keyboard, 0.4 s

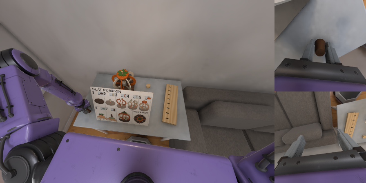R 583 243 64, 0 100 0, -99 0 14, 94. L -414 744 276, 0 100 0, -83 0 -55, 34. Base. Head 8 58. Camera 764, 0 85 53, 100 0 0

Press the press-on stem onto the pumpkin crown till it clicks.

L> r10 x34
